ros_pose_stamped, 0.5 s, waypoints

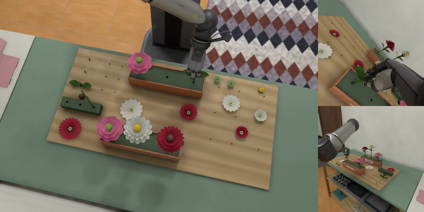R 430 165 933, 0 0 -100, 100 -9 0, 5, tips 13 29 105, 20 46 106, 5 47 106, -9 36 48. Base. Camera 887 141 1859, -31 -8 -95, -21 98 -1
pose: {position: {x: 0.4302, y: 0.1654, z: 0.9329}, orientation: {x: 0.738, y: 0.675, z: -0.002, w: 0.001}}
gripper: {position: 0.0052}
thumb: {thumb_x: 0.0130, thumb_y: 0.0287, thumb_z: 0.1045}
index: {index_x: 0.0201, index_y: 0.0455, index_z: 0.1057}
middle: {middle_x: 0.0054, middle_y: 0.0475, middle_z: 0.1059}
ring: {ring_x: -0.0086, ring_y: 0.0360, ring_z: 0.0479}
base: {forward: 0.0000, left: 0.0000, turn_left: 0.000}

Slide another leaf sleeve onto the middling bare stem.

pose: {position: {x: 0.4303, y: 0.1653, z: 0.9330}, orientation: {x: 0.738, y: 0.675, z: -0.002, w: 0.001}}
gripper: {position: 0.0248}
thumb: {thumb_x: 0.0128, thumb_y: 0.0186, thumb_z: 0.1047}
index: {index_x: 0.0201, index_y: 0.0595, index_z: 0.1057}
middle: {middle_x: 0.0055, middle_y: 0.0597, middle_z: 0.1059}
ring: {ring_x: -0.0086, ring_y: 0.0351, ring_z: 0.0509}
base: {forward: 0.0000, left: -0.0002, turn_left: 0.000}
